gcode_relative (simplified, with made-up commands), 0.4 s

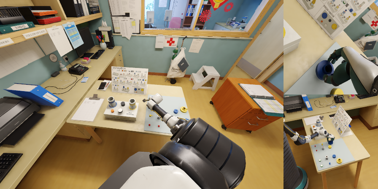R 432 -542 808, 0 0 -100, 82 -58 0, 43, tips 15 17 124, 24 75 125, 6 75 125, -10 41 66, -22 39 59. Base. Head -43 45. Camera 50 -61 1561, 52 -48 -71, -68 -73 0

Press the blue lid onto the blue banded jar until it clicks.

G91 G1 X-0.3 Y-0.3 Z-6.5 A0.0 B0.0 C0.0 S30.0
M100 (thumb) 0.1 4.6 0.0
M100 (index) -0.2 -6.5 0.0
M100 (middle) 0.0 -6.5 0.0
